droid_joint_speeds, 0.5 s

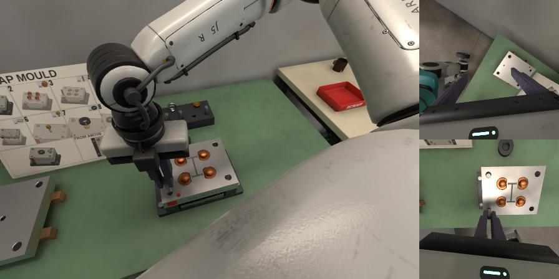R joints 115 24 -110 119 -74 71 116, 344 -66 152, 0 0 -100, -46 -89 0, 11. L joints 150 65 -133 115 115 -93 -27, 370 330 271, 0 0 -100, 93 36 0, 128. Torso joints 362. Base. Head -34 50. Camera 133 -43 526, 53 -36 -77, -56 -83 0

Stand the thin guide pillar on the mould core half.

[-0.09, -0.03, -0.08, 0.00, -0.14, -0.08, 0.05, 1.00, 0.00, 0.00, 0.00, 0.00, 0.00, 0.00, 0.00, 0.00, 0.000, 0.000, 0.000, 0.000, 0.00, 0.00]
